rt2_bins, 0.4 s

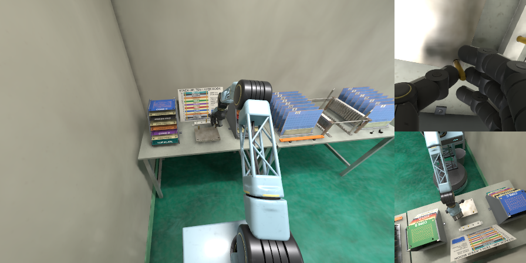R 943 -72 86, 19 7 -98, 94 26 21, 5, tips 0 -14 175, 30 6 177, 0 15 179, -30 6 177. Base. Head -6 43. Camera 23 194 877, 73 -8 -68, -11 -99 0

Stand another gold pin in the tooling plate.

0 128 128 121 128 128 128 255 128 128 128 128 128 128 128 127 127 128 128 128 128 128 128 128 128
